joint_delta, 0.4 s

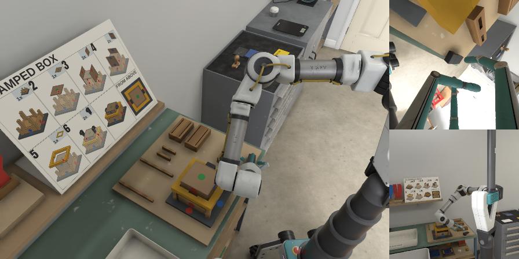R joints 91 13 -130 85 -85 99 1, 390 -202 80, -26 -71 -66, -23 -62 75, 67, tips 0 53 154, 29 17 200, -29 17 199. Torso joints 505. Base. Camera 665 468 1027, -5 -68 -73, -100 6 1

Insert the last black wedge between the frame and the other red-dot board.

R491502495496493493499499t500500501i500500500m500500500 B500500500
